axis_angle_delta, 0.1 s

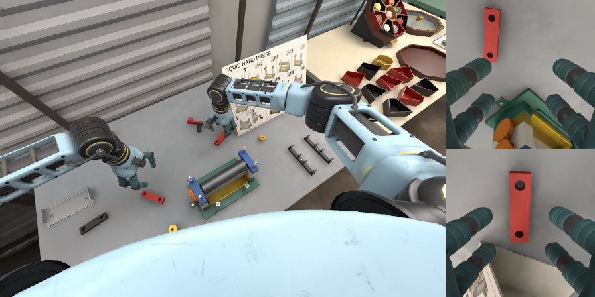R 522 -91 72, 0 0 -100, 72 69 0, 47, tips 18 -31 131, 19 32 131, -19 31 131, -19 -32 131. L 351 198 157, 1 -4 -100, 91 -41 3, 51, tips 18 35 131, 19 -32 131, -19 -32 131, -19 32 131. Base. Camera 117 -12 674, 46 -10 -88, -21 -98 0

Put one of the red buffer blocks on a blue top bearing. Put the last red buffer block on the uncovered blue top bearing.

right position: 0.0 0.0 0.0; gripper: 4.7; thumb: 0.0 -0.1 0.0; index: 0.0 0.0 0.0; ring: 0.0 0.0 0.0
left position: -3.0 2.3 -6.5; rotation: 0.32 0.02 -0.95 6.3; gripper: 3.0; thumb: 0.0 -1.4 -0.2; index: 0.0 1.9 -0.4; middle: 0.0 1.9 -0.4; ring: 0.0 -1.9 -0.4
base: 0.0 0.0 0.0
